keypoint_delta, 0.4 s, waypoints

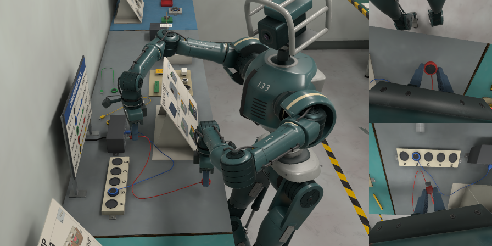R -171 881 1241, 0 100 -1, -30 1 95, 14. L 78 1019 1171, 0 100 0, -5 0 -100, 32. Base. Camera 1951, 0 56 83, 100 0 0

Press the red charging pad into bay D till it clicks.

R500496499496500514505500488 L482462475514499536485499464
